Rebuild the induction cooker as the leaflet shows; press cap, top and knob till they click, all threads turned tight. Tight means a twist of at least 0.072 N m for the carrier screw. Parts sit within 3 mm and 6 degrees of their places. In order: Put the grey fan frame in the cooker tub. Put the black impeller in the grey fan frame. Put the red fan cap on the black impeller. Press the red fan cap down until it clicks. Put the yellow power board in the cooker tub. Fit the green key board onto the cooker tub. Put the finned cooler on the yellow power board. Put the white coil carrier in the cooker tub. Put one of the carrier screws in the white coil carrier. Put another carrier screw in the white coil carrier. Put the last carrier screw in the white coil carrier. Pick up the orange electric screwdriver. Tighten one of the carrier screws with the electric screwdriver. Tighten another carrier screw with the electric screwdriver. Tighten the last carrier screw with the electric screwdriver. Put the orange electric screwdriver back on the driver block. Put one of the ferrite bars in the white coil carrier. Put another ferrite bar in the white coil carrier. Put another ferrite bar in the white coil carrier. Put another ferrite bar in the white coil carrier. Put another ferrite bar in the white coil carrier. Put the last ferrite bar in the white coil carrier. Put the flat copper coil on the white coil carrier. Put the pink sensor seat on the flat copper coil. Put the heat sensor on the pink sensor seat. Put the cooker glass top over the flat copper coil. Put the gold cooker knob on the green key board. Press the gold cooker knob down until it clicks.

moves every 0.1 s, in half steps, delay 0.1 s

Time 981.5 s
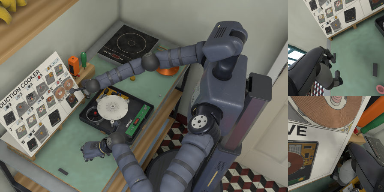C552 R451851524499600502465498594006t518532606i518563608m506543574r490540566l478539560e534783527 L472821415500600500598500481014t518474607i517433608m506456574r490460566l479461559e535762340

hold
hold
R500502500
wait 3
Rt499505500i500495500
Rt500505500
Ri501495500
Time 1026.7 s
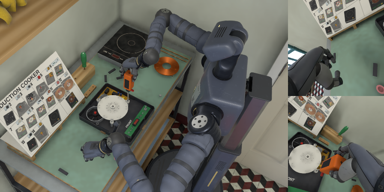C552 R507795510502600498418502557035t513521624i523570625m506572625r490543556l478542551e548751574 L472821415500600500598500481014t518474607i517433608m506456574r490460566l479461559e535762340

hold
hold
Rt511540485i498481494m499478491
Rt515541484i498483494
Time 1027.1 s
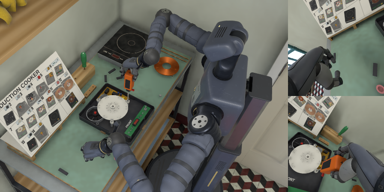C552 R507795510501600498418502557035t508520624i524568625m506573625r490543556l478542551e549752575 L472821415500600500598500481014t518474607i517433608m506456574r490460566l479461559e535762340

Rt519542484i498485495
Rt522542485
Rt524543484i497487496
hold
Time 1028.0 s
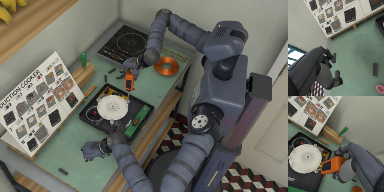C552 R507795510501600498417501556034t504519623i523566624m508572625r490543556l478542551e549752575 L472821415500600500598500481014t518474607i517433608m506456574r490460566l479461559e535762340

Rt522543483i498484495
R498508502500506498500
hold
hold
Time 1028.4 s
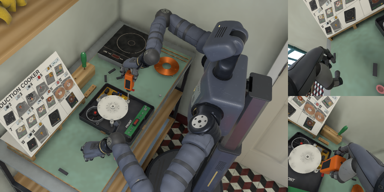C552 R508795510501600498418502557035t511519624i524568625m507572625r490543556l478542551e548752574 L472821415500600500598500481014t518474607i517433608m506456574r490460566l479461559e535762340

R498510502500506498500
hold
hold
R502508498502508500500t518543482i497482494
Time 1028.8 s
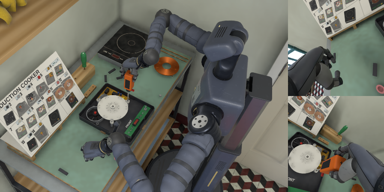C552 R507795510502600498419502558035t512519624i524568625m507572625r490543556l478542551e548752574 L472821415500600500598500481014t518474607i517433608m506456574r490460566l479461559e535762340

hold
R500508502500508498500
hold
hold
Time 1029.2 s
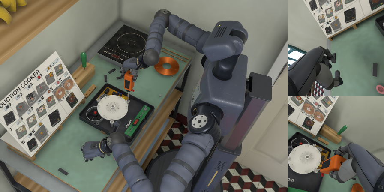C552 R507795510501600499420502559035t513519624i524569625m507572625r490543556l478542551e548752573 L472821415500600500598500481014t518474607i517433608m506456574r490460566l479461559e535762340

R502508504500508500500
hold
R500510504500508498500
R500510500502510498500
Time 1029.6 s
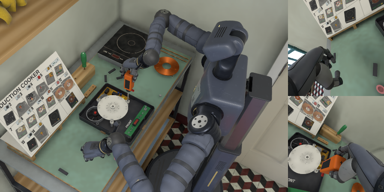C552 R507795510501600498420502560035t513519624i524569625m507572625r490543556l478542551e548752573 L472821415500600500598500481014t518474607i517433608m506456574r490460566l479461559e535762340

R500508500
R500508502500508498500
hold
hold
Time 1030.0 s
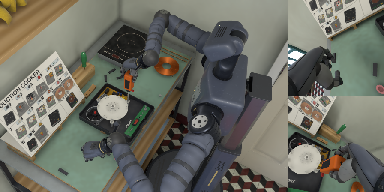C552 R507795510501600499422502562035t514520624i524569625m507572625r490543556l478542551e547752573 L472821415500600500598500481014t518474607i517433608m506456574r490460566l479461559e535762340

R500508502
R502502502500500500500
R500498502500494500500
R500492502500490500500
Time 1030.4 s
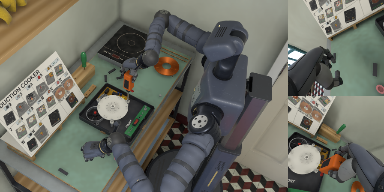C552 R508795510502600499421502562035t518520624i523570625m506571625r490543556l478542551e547752573 L472821415500600500598500481014t518474607i517433608m506456574r490460566l479461559e535762340

R500488502500490500500
R498486500500490500500t509542483i497479493m499481492
R500488498500490502500
R500490500500494502500
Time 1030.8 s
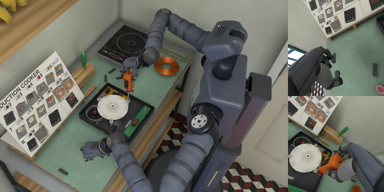C552 R508794510503600499416503554035t523519624i523570625m506569625r490543556l478542551e549751575 L471821415500600500598500481014t518474607i517433608m506456574r490460566l479461559e535762340

Rt504542484i499479494m500483493
hold
Rt502541484
hold
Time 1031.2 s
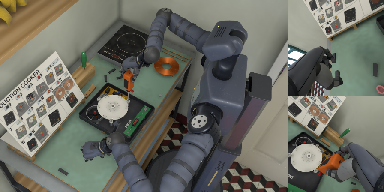C552 R507794510502600499414502550035t524520624i522571625m505569625r490543556l478542551e550751576 L471821415500600500598500481014t518474607i517433608m506456574r490460566l479461559e535762340

Rt501540484
R500496498500496500500
R500496498500490500500t500540484
R502496500500488500500
R502498498500486500500t498540484i499478493
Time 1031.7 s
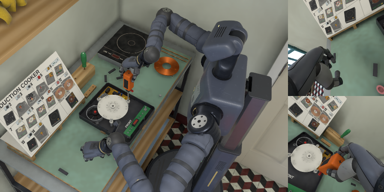C552 R507794510502600499412502548034t523521624i522571625m505569625r490543556l478542551e550751576 L471821415500600500598500481014t518474607i517433608m506456574r490460566l479461559e535762340

R502500498500486500500
R500500502498486500500t497540484
R500498504
Rt497540484
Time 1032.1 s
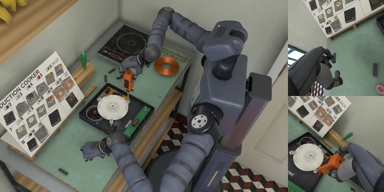C552 R507794510502600499408502538035t522520624i522571625m505570625r490543556l478542551e553751579 L472821415500600500598500481014t518474607i517433608m506456574r490460566l479461559e535762340

hold
Rt497540484
R502496500
R500482500
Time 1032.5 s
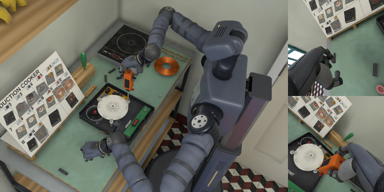C552 R507793510502600499407502537035t517521624i523571625m505571625r490543556l478542551e553751579 L472821415500600500598500481014t518474607i517433608m506456574r490460566l479461559e535762340

R496466500
R474466499t502539485i498479493m500479491
R448476496502500502500
R424490495
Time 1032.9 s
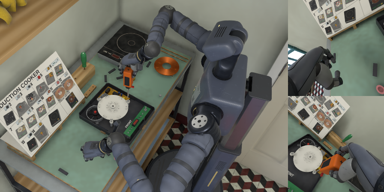C552 R505789510502600499407502538035t514521624i523571625m506572626r490543556l478542551e552749578 L472821415500600500598500481014t518474607i517433608m506456574r490460566l479461559e535762340

R406496495502502500500e467494470
R400498496e466492464
R402496497502502502500e468496464
R408496497e468498460
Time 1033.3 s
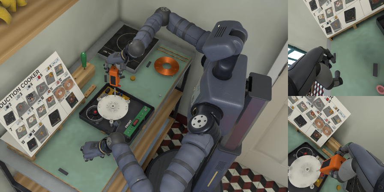C552 R486788509502600500408502538035t513521624i522570625m506572626r490543556l478542551e546748572 L471821415500600500598500481014t518474607i517433608m506456574r490460566l479461559e535762340

R418498496502500504500t505540485i499480494e472500465
R444508497e481502474
R470516499e489504487
R490512501
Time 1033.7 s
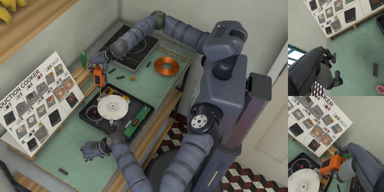C552 R469788509501600501408501539035t513521624i524570625m506572626r490543556l478542551e540748564 L471821415500600500598500481014t518474607i517433608m506456574r490460566l479461559e535762340

hold
hold
hold
R499502506
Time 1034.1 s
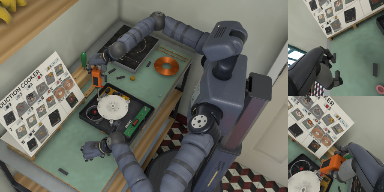C552 R468790509500600501408500539035t514520624i524570625m507572626r490543556l478542551e540748564 L472821415500600500598500481014t518474607i517433608m506456574r490460566l479461559e535762340

R501504510
R501504510
Rt506540485
R502498500
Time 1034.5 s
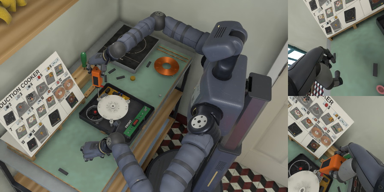C552 R468791510500600501408500539035t514520624i524570625m507572626r490543556l478542551e540749565 L471821415500600500598500481014t518474607i517433608m506456574r490460566l479461559e535762340

hold
hold
hold
hold
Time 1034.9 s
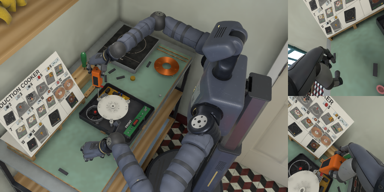C552 R468791510500600501408500539035t515520624i524570625m506572625r490543556l478542551e540749565 L472821415500600500598500481014t518474607i517433608m506456574r490460566l479461559e535762340

R502498500
R504504500
R502510500
R502514500
R502512500
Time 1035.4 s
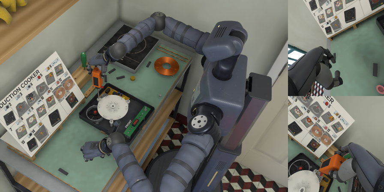C552 R468793511500600501408500539035t515520624i524570625m506572625r490543556l478542551e541750565 L472821415500600500598500481014t518474607i517433608m506456574r490460566l479461559e535762340

R502506500
hold
hold
hold
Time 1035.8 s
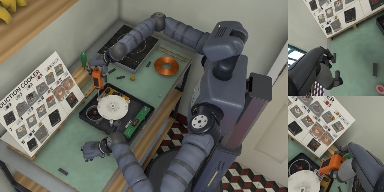C552 R468793510500600501408500539035t515520624i524570625m506572625r490543556l478542551e541751565 L472821415500600500598500481014t518474607i517433608m506456574r490460566l479461559e535762340

R500506500
R498508500500502498500
hold
R502508502500504500500
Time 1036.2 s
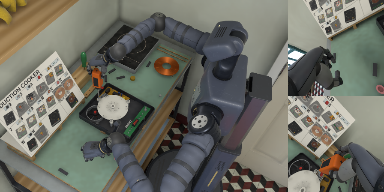C552 R468794510500600501408500539035t515520624i524570625m506572625r490543556l478542551e540751565 L472821415500600500598500481014t518474607i517433608m506456574r490460566l479461559e535762340

hold
R502510502
R500510502500502498500
R498508500500504498500
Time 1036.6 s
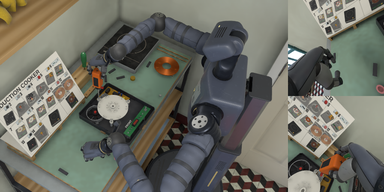C552 R468794511500600500409500541035t515520624i524570625m506572625r490543556l478542551e540751565 L472821415500600500598500481014t518474607i517433608m506456574r490460566l479461559e535762340

R498508500
R502508502500502500500
R502508502500502500500
hold
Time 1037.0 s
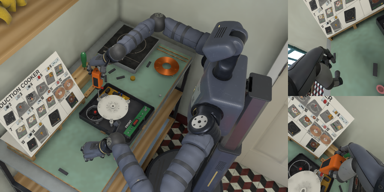C552 R468794511500600500410500543035t515520624i524570625m506572625r490543556l478542551e540751564 L472821415500600500598500481014t518474607i517433608m506456574r490460566l479461559e535762340

R498510502500502498500
R498510498502504498500
hold
R502508502500502500500
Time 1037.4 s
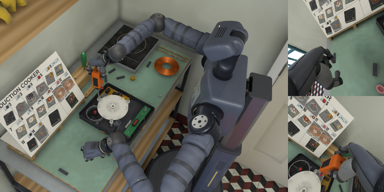C552 R468794510500600501410500544035t515520624i524570625m506572625r490543556l478542551e540751564 L472821415500600500598500481014t518474607i517433608m506456574r490460566l479461559e535762340

R502508504500502500500
R502510502500504500500
R502510502
hold
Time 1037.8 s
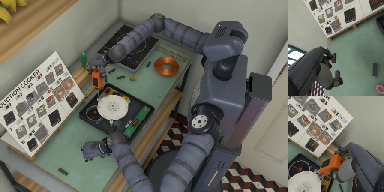C552 R468794510500600500411500546035t515520624i524570625m506572625r490543556l478542551e539751563 L472821415500600500598500481014t518474607i517433608m506456574r490460566l479461559e535762340

R498510502500502498500
R498508502500504498500
hold
R502508502500502500500
